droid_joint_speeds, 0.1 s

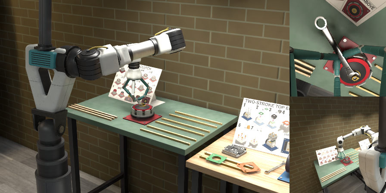R joints 111 40 -117 99 -83 72 -26, 535 -135 52, 2 -2 -100, -14 -99 2, 8, tips 0 -5 167, 16 9 168, -6 2 168. Torso joints 261. Camera -1306 -1213 827, 83 46 -32, 48 -88 -1

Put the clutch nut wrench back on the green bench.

[0.00, 0.00, 0.00, 0.00, 0.00, 0.00, 0.00, 1.00, 0.000, 0.000, 0.000, 0.000, 0.000, 0.000, 0.000, 0.000, 0.000, 0.000]
